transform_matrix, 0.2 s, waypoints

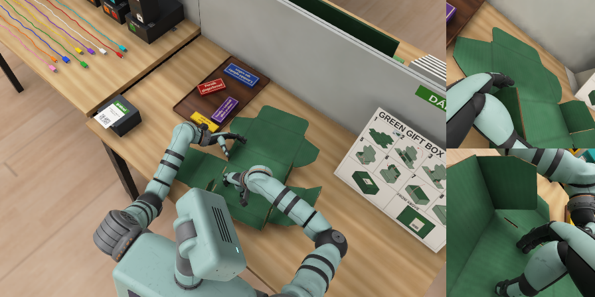R 468 87 16, 0 -2 -100, 24 97 -2, 56, tips 13 5 104, 18 73 106, 4 73 105. L 600 142 58, -15 -97 -17, -90 7 43, 81, tips 13 26 94, 17 -104 95, 3 -104 96. Base. Camera -116 -202 1356, 45 26 -85, 48 -88 -1
right matrix: -0.972 0.236 -0.003 0.468 0.236 0.971 -0.025 0.087 -0.003 -0.025 -1.000 0.016; gripper: 0.056; thumb: 0.013 0.005 0.104; index: 0.018 0.073 0.106; middle: 0.004 0.073 0.105
left matrix: 0.411 -0.898 -0.155 0.600 -0.221 0.066 -0.973 0.142 0.884 0.434 -0.172 0.058; gripper: 0.081; thumb: 0.013 0.026 0.094; index: 0.017 -0.104 0.095; middle: 0.003 -0.104 0.096
base: 0.000 0.000 0.000

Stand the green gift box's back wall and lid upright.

right matrix: -0.973 0.231 -0.014 0.467 0.232 0.971 -0.058 0.087 0.000 -0.059 -0.998 0.003; gripper: 0.062; index: 0.019 0.080 0.105; middle: 0.003 0.079 0.107
left matrix: 0.413 -0.898 -0.155 0.582 -0.220 0.067 -0.973 0.142 0.884 0.436 -0.169 0.075; index: 0.017 -0.103 0.095; middle: 0.003 -0.105 0.095
